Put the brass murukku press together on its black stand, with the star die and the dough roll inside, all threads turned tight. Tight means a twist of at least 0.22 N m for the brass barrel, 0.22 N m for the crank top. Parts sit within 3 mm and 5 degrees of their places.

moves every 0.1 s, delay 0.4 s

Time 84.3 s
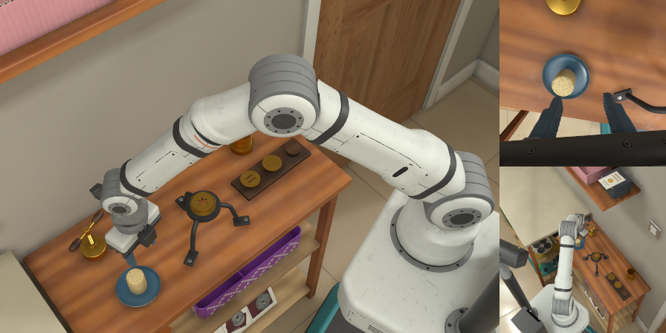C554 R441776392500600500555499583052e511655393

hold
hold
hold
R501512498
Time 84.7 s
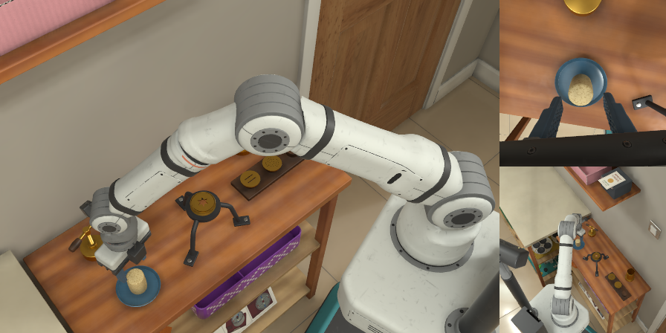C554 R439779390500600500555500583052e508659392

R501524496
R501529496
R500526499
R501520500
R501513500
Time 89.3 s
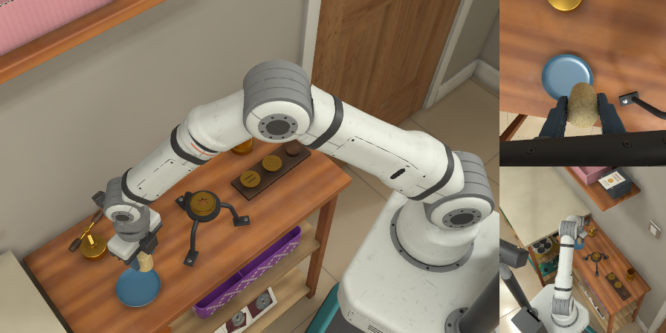C554 R449772400499600500555500583037e516649397

R534484538
R532487536
R525491528
R517494518
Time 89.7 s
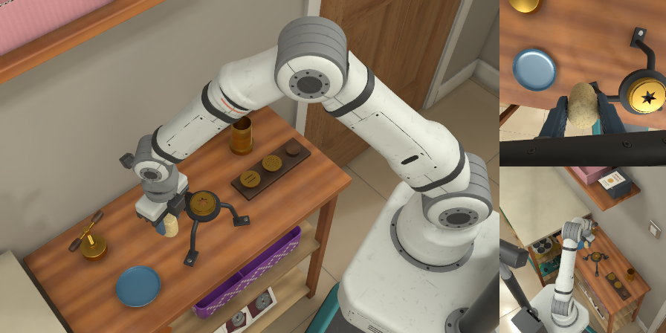C554 R464763415499600500555500583037e527637405

R508497509
hold
hold
hold
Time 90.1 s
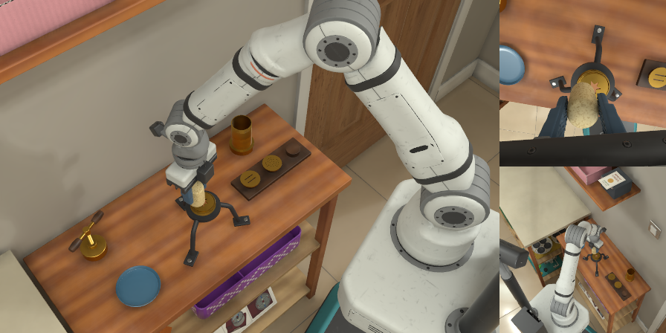C554 R475759427500600500555500583037e535632410

R500507500
R500513500
R500515500
R500512500
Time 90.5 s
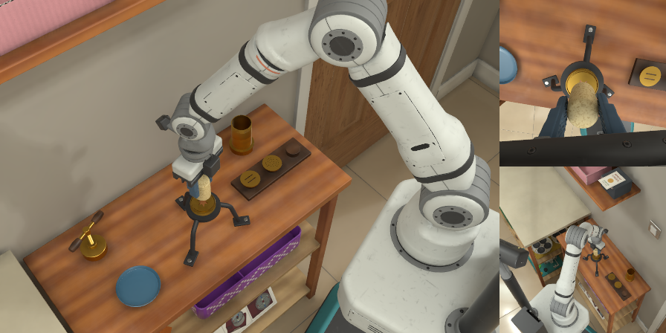C554 R475759428500600500555500583037e536632411

R500510500
R500508500
hold
hold
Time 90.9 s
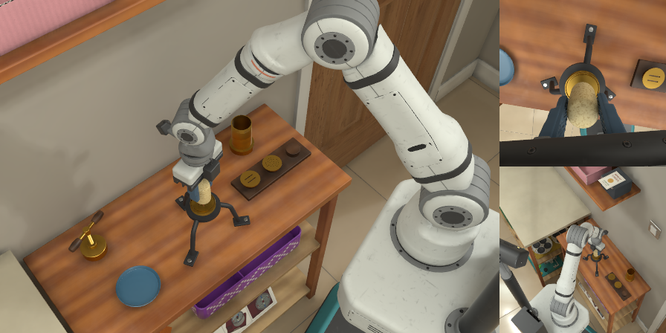C554 R475764428500600500555500583037e532634412

hold
R500500500500500500519
hold
hold
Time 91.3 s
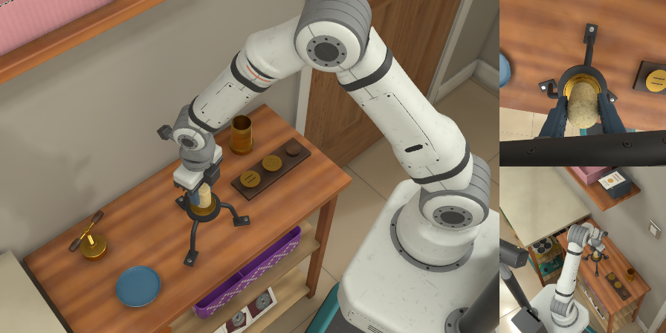C554 R475766428500600500555500583037e531636412

hold
hold
hold
R500487500500499500500
